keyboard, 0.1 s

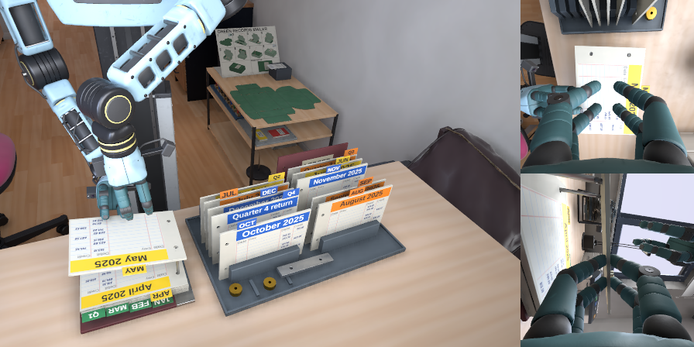R -277 573 598, 37 -9 -92, 9 -99 13, 0, tips 19 -6 130, 19 8 131, -19 9 130, -19 -6 131. L -207 495 552, 8 100 4, 38 1 -92, 16, tips 18 16 131, 19 -16 131, -19 -16 131, -19 16 131. Base. Camera 1438, 4 59 81, 100 -6 0

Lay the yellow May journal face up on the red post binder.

R> f1
